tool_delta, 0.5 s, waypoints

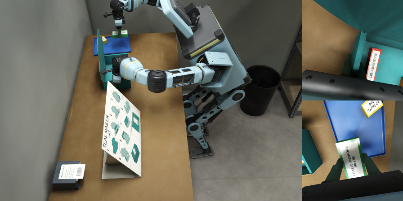R -262 1192 1742, -4 100 -1, -11 0 99, 54. L -279 1299 1316, -28 96 -2, -10 0 100, 9. Base. Camera 1323, -3 74 68, 100 4 0

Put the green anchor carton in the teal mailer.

R499499499499500500498 L501507504500500495525 B499500500
